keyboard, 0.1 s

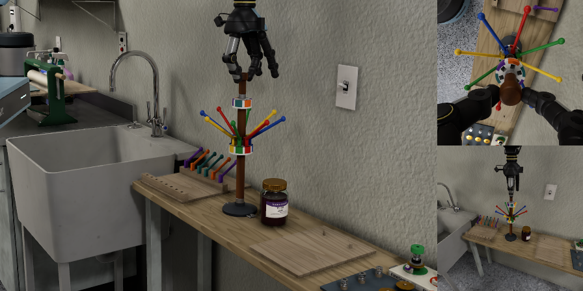R 71 213 1594, 1 100 -1, 69 0 72, 22, tips 0 -23 176, 30 99 175, 0 22 177, -30 99 175. Camera 612, 0 25 97, 100 -1 0

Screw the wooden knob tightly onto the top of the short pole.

> e10 x15 index 0 -1 1 ring 0 1 -1
